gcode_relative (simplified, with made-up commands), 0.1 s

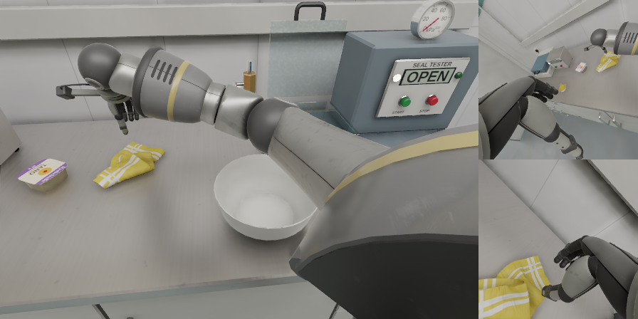R 799 -349 130, 7 -3 -100, 75 -65 7, 41, tips 13 13 105, 17 66 106, 3 66 106, -10 63 102, -23 67 92. L 428 -57 452, 0 0 -100, -100 0 0, 81, tips 13 10 103, 18 -89 104, 3 -90 105, -11 -90 102, -24 -88 86. Camera 256 -70 441, 47 -64 -61, -81 -59 0

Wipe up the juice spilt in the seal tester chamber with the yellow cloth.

T1 G91 G1 X-0.3 Y0.1 Z-4.1 A0.2 B0.1 C0.3 S60.9
T1 M100 (thumb) -0.1 -3.7 0.0
T1 M100 (index) 0.0 3.3 0.0
T1 M100 (middle) 0.0 3.8 0.1
T1 M100 (ring) 0.0 4.4 -0.6
T1 M100 (little) 1.1 2.0 -0.3
T2 G91 G1 X0.0 Y0.1 Z0.0
